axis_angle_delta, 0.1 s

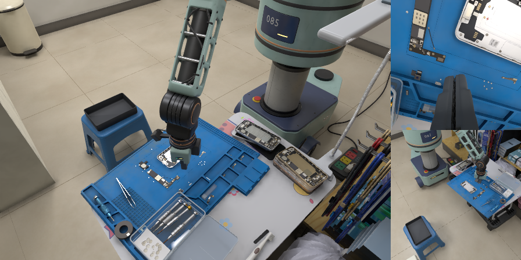R 682 139 451, 0 0 -100, -76 -65 0, 1. Camera 945 521 1083, -44 -55 -71, -77 63 -1

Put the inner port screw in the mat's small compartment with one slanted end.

position: -0.9 3.9 -0.2; rotation: 0.00 0.00 -1.00 21.5; gripper: 0.0
